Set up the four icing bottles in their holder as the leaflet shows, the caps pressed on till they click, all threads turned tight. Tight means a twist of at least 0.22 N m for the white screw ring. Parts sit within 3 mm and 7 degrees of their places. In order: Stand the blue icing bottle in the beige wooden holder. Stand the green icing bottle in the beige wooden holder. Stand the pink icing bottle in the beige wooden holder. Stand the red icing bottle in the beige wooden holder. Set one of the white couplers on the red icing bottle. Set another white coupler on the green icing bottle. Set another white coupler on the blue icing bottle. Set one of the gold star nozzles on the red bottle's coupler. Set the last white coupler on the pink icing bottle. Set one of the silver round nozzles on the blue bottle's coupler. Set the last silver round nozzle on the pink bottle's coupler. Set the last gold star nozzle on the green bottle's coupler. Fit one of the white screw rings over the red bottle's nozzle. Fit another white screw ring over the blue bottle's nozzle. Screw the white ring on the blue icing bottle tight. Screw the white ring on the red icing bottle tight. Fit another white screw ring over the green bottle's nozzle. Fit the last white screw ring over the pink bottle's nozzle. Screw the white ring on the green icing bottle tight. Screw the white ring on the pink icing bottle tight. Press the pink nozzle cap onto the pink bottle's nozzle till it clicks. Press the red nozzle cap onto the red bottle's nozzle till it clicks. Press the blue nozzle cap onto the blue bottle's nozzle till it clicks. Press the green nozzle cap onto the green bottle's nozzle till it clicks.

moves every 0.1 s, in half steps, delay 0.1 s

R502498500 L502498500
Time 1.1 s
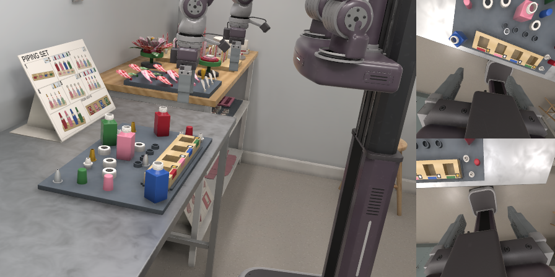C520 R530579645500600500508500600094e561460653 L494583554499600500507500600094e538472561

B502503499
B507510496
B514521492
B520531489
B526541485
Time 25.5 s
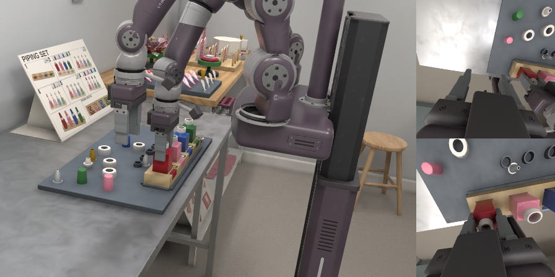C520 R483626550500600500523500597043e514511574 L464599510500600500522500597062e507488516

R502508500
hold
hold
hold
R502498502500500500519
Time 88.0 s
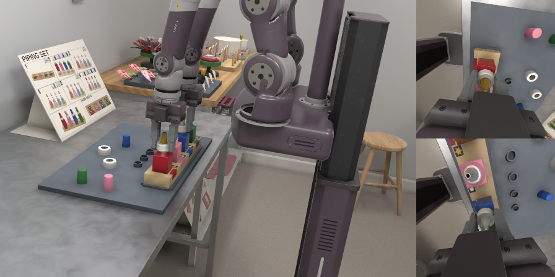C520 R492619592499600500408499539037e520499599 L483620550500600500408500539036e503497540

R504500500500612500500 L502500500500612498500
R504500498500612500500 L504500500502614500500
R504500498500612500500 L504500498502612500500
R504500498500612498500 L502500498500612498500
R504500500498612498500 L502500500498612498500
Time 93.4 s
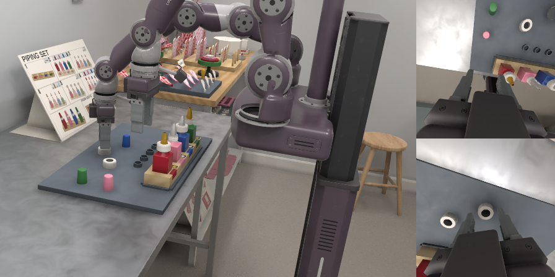C520 R435637591500600500474500596053e489537600 L470600531500600500522500598053e511487525

R504510500
R504522500
R504528500
R502524502
R502516502
R502508500500500500479
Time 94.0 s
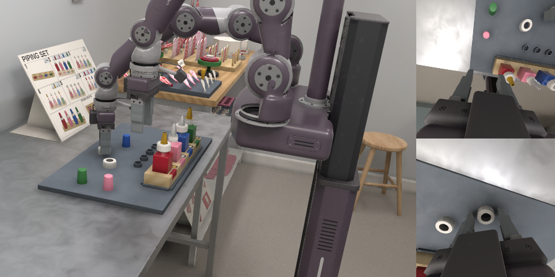C520 R435642591500600500474500596053e488541600 L470600531500600500522500598053e511487525

hold
R502498500
hold
hold
R502496502500500502495
hold
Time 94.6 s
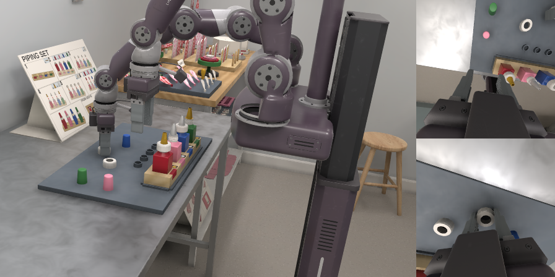C520 R435643591500600500474500596036e488542600 L470600531500600500522500598053e511487525

R502498500
hold
hold
R506476502498502500504 L493510512500496500500
R516452507498504500500 L485524525500490500500
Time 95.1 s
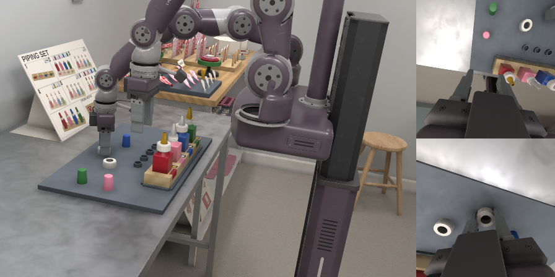C520 R435643591500600500474500596036e488542600 L470600531500600500522500598053e511487525

R539432518500512498500 L476538541500484500500
R564424532500518498500 L469548552500480500500
R588422543500524498500 L462556562500478500500
R605424550500526498500 L458562568500476502500
R609428550500528498500 L458564568500474502500
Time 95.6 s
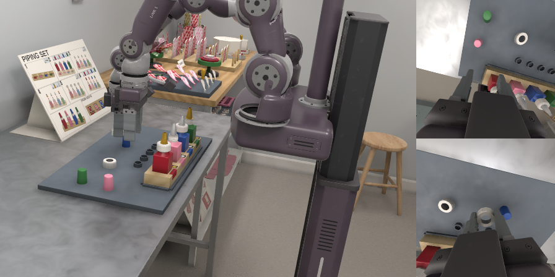C520 R447627597499600499486500599036e496520604 L462611541501600500508500600053e499495532

R611426551500528498500 L458566568500474502500
R611426551500528496500 L456566568502474502500
R607428550500528496500 L456564566502474502500
R597436546502526496500 L460556560502478502500
R584446539502522496500 L467548550502482502500
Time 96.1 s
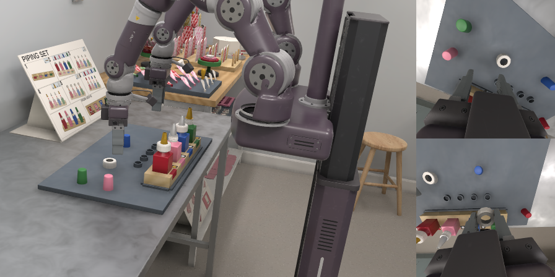C520 R475608610499600499510501599036e518496612 L450628559501600499484501599053e485513545

R562460528500516498500 L476534537502486502500
R541472516500510498500 L483522525500490502500
R521484509 L491510514500494502500
R508494502
hold
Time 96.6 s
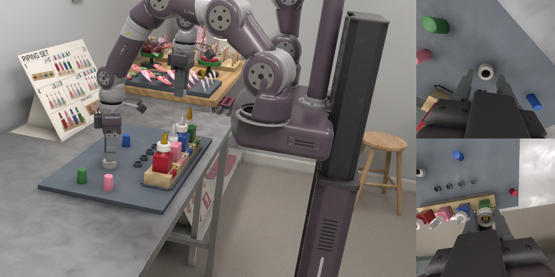C520 R489599617500600500523501597036e533488615 L444636568500600499473501596053e480523551

hold
hold
hold
R502498498 L502498498
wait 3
L502512498
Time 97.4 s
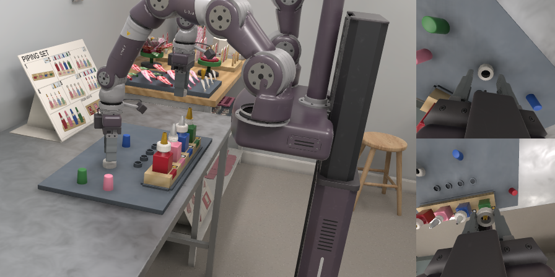C520 R489599617500600500523500597036e533488615 L444636568500600500472500596053e480523551

L502524498
L502528498502500500500
L500524500
L502516500
L502508500500500500478
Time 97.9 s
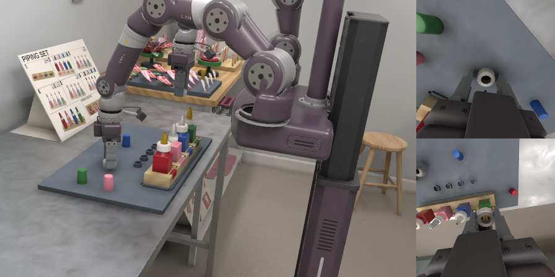C520 R489599617500600500523500597036e533488615 L444643568500600500472500596053e479527551

hold
L500498500
hold
hold
L502498498500500500494
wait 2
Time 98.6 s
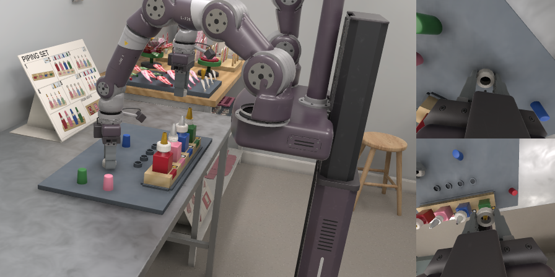C520 R489599617500600500523500597036e533488615 L444643568500600500472500596037e478528551

hold
R504500498500484500500 L502478500
R506502496500462500500 L504454500500496502500
R510504495500438500500 L510430501500482502500
R512504495500422500500 L522416501500464500500
R512506495500410500500 L544414503498440498500
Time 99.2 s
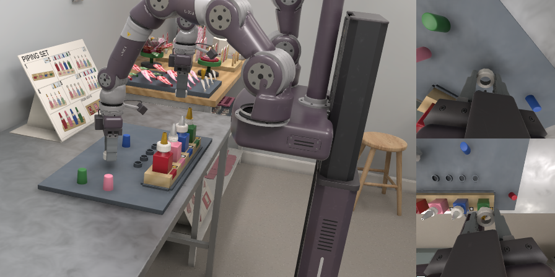C520 R490600616500600500497500600036e533488614 L444635568499600500467499594037e481521550

R514506495500400500500 L568422504498418498500
R514508495500398502500 L582434505500408498500
R514508493500396502500 L590438503500404500500
R514506493500398500500 L592440503498406498500
R514506493500398500500 L592442505500406498500
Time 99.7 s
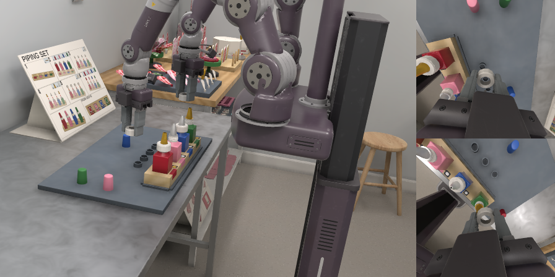C520 R493602615500600500421500561036e533488614 L461616569499600500414499551037e497502548

R514506493500398500500 L590446505500406498500
R514506493500398500500 L588450503500406498500
R512506495500408500500 L574466502500416498500
R510506495500422502500 L556488501498430498500
R506504496500442500500 L534506502498446498500
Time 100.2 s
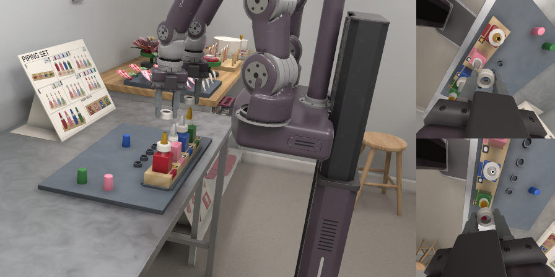C520 R497604613500600500403500475036e533488613 L483603570499600501404499472037e515490544

R504502498500462500500 L518514501500464498500
R502500498500480500500 L508510500500482500500
hold
hold
hold
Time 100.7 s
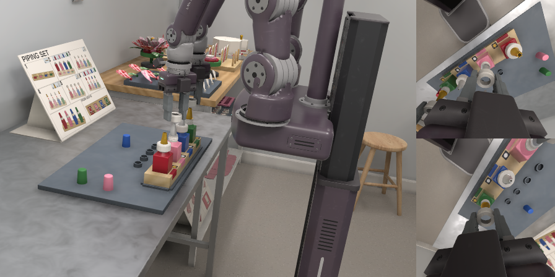C520 R497605613500600500416500446036e533488613 L488605571500600500416500445037e516490546

R502506500 L502506500
R502514500 L500514500
R502528500 L500528500502500500500
R502538500 L500538500
R502544498 L500542500
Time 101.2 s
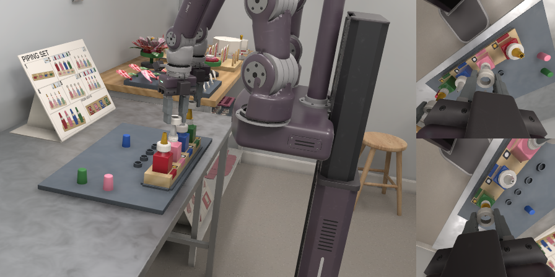C520 R498608613500600500416500446036e531490613 L488608571500600500416500446037e514492547

R500540498 L502540500
R500528500 L502530500
R502518500 L502518498
hold
L502500498
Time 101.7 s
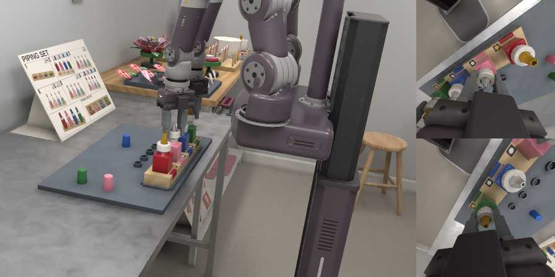C520 R497618613500600500416500446036e523496613 L488618571500600500416500446037e509497552

hold
hold
R502500498500532500500 L502498498498532500500
R502500498500568500500 L502500498500568500500
R502500498500592500500 L502500498500594500500
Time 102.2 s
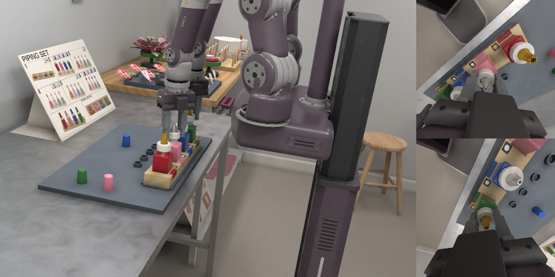C520 R497618613500600500408500460036e523496613 L488618571500600500409500459037e509497552

R502500498498606500500 L502500498500606500500
R502500498498612500500 L502500498500612498500
R502500498500614500500 L502500498500612498500
R500500498500612500500 L502500498500612500500
R500500498500614500500 L502500498500614500500
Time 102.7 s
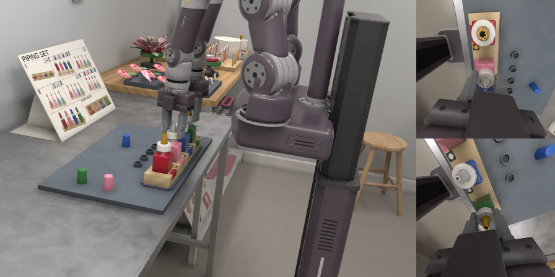C520 R498618613500600500416500553036e523496613 L488618571500600500415500552037e509498552

R500500500500614500500 L500500500500614498500
R500500500500614500500 L500500500500614498500
R500500500500612502500 L500500500500612500500
R500500500500612502500 L502500500502612500500
R500500500500614502500 L502500500500614500500
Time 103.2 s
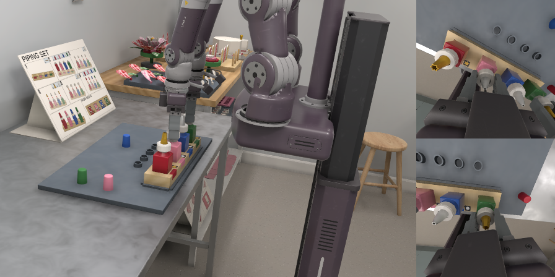C520 R498618613500600500502500600036e523496613 L488618571500600500501500600037e509498552

R500500500500614500500 L500500500500614498500
R500500500502614500500 L500500500500614498500
R500500500502614500500 L502500500500614498500
R500500502502612502500 L502500500500614500500
R500500502502614502500 L502500500502614500500
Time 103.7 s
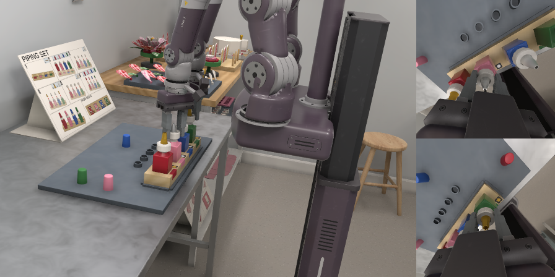C520 R497618613501600500587500549036e522496613 L488618571500600500587500550037e509498552

R502500502502612500500 L502500500502612498500
R502500502502612500500 L502500500500612498500
R502500502502614500500 L502500500500614500500
R502500502502614500500 L504500500500614500500
R502500502502614500500 L504500500500614500500
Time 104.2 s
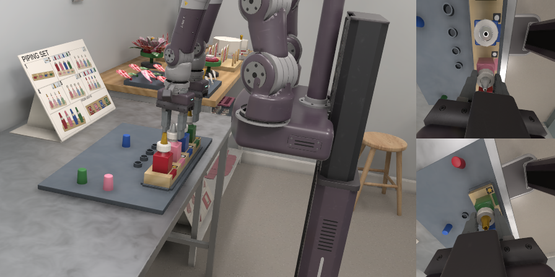C520 R497618613500600499587500450036e523496613 L488618571500600500587500451037e509498552

R502500502502608500500 L502500500500608498500
R504500500502590500500 L502500498500590498500
R504500500502564500510 L502500498500564500510
R504500500500536498500 L504500498500538500509
R502498500500510498500 L502500500500510500500
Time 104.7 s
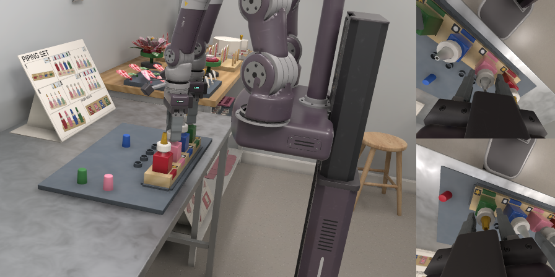C520 R497619613500600500526500403046e523496613 L488618571500600500526500404046e509498552

R500498500500472500500 L502498500500470500500
R500498500500436500500 L500498500500436500500
R502498500500408500500 L502498500500408500500
R502498498500394502500 L502498498500394500500
R502500498500388502500 L502498498498388500500
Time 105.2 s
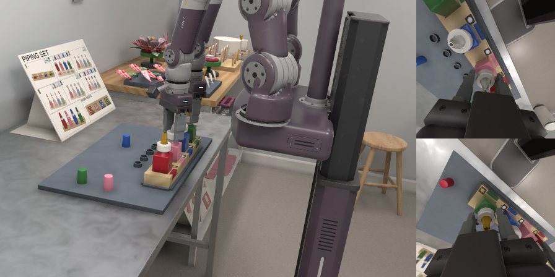C520 R497618613500600500567500426046e522497613 L488618571500600500568500427046e509498552

R502500498500388500500 L502498500498388500500
R502498500500386500500 L502500500500386500500
R502498500500386500500 L502500500500386502500
R502498500500386500500 L502498498498386500500
R502500498500388500500 L502498498500388500500
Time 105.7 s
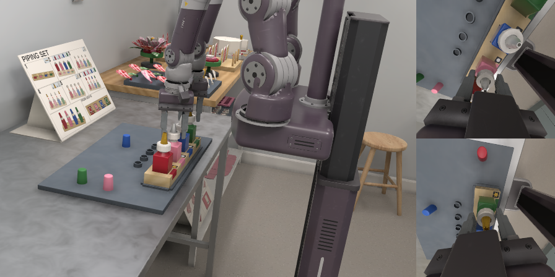C520 R497619613500600500598500520046e523496613 L488618571500600500598500520046e509498552

R502498498500388500500 L502498498500388500500
R502498498500388500500 L502498500500388500500
R502498500500388500500 L502498500498386500500
R502500500500386500500 L502500500498386500500
R502498500500386500500 L500500498500388502500
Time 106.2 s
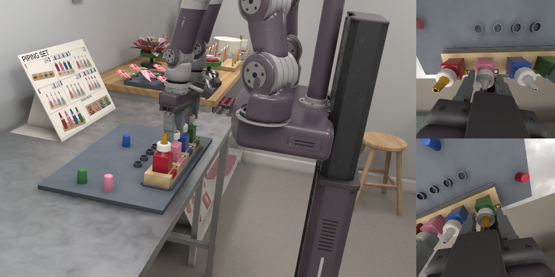C520 R497619613500600500534500594046e523496613 L488618571500600500533500595046e509498552

R502498498500386500500 L500498498500388502500
R502498498500388500500 L502498498500386500500
R502500498500388500500 L502498500500388500500
R500498500500386500500 L502498500500386500500
R500498500500386500500 L502498500500386502500
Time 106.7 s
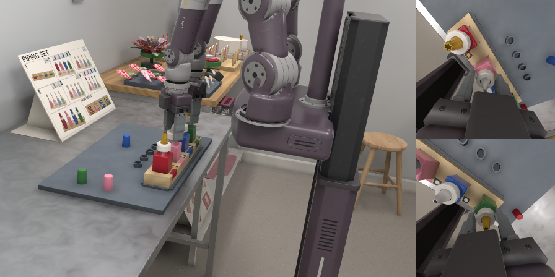C520 R498619613500600500436500577046e522496613 L488618571500600500436500577046e509498552

R502498500500388500500 L502500498498388502500
R502498498500388500500 L502500498500388500500
R502498498500388500500 L502498500500388500500
R502498500500392500500 L502498500500392500500
R502500500500410500500 L502498500500410502500
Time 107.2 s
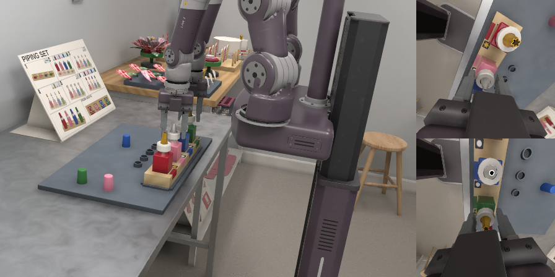C520 R497618613500600500401500485046e522496613 L488618571500600500401500485046e509498552

R502500500500436502485 L502498498500436502486
R502498498500462502500 L502498498500462500500
R502498498500484500500 L502498500500484500500
L502498500500496500500
hold
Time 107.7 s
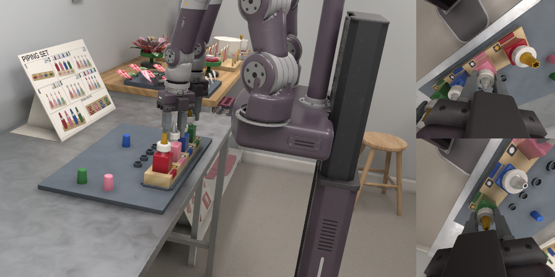C520 R497619613500600500416500447037e522496613 L488618571500600500416500446036e509498552

R502498500500500500494 L502498498500500500495
hold
hold
hold
R502498498500534500500 L502498500500534500500
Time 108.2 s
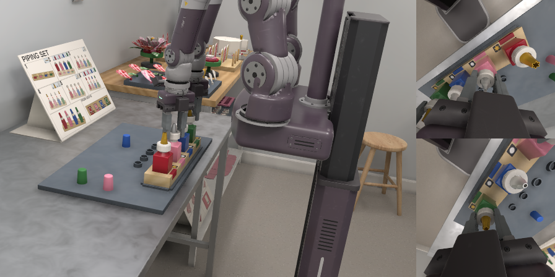C520 R497619613500600500416500446037e522497613 L488618571500600500416500446036e509498552

R502498498500568500500 L502500500500568500500
R502498500500592500500 L502500500500592500500
R502498500500606500500 L502500500500606500500
R502498498500614500500 L502500498500614498500
R502498498500614500500 L502500498500614498500
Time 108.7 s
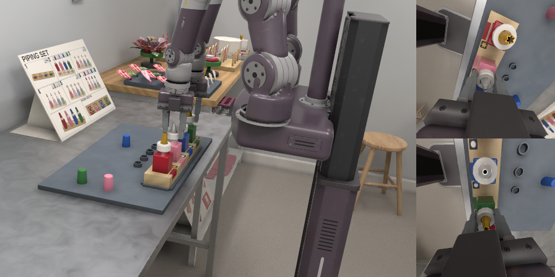C520 R497619613500600500401500516037e522497613 L488618571500600500401500515036e509498552

R500498500500612500500 L502500498502612500500
R500498500500614500500 L502500500500614500500
R500498498502612500500 L502500500500612498500
R502498500502612500500 L502500500500612498500
R502498500500614502500 L502500498500614498500
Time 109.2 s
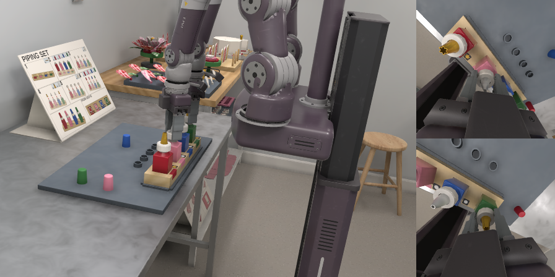C520 R497619613501600500463500593037e522497613 L488618571500600500462500593036e509498552

R502498500500614502500 L502500498500614500500
R500498500502614500500 L502500498500614500500
R500498500502614500500 L502500500500614498500
R502498500502614500500 L502500500500614498500
R502498500500612500500 L502500498500614500500
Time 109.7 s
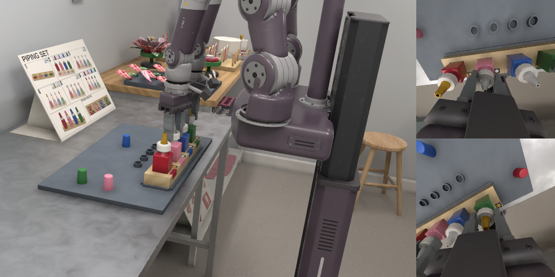C520 R497619613500600500562500579037e521497613 L488619571500600500561500579036e509498552

R502498500500612500500 L502500498500614500500
R502498500502614500500 L502500498500614500500
R502500500502614500500 L502500498500612498500
R502500500502614500500 L502500498500612498500
R502498500502614500500 L502500500500614500500
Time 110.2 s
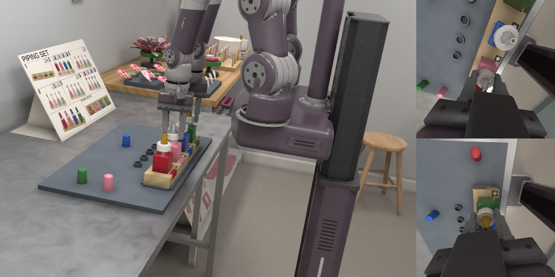C520 R497619613500600500599500488037e521497613 L488619571500600500599500489036e509498552

R502498500500614500500 L504500500500614500500
R502498500500612500500 L502500498500612500500
R502498500502610500500 L502500498500610498500
R502500500502590500500 L502500498500590498500
R502498500500566500510 L502500498500566500510
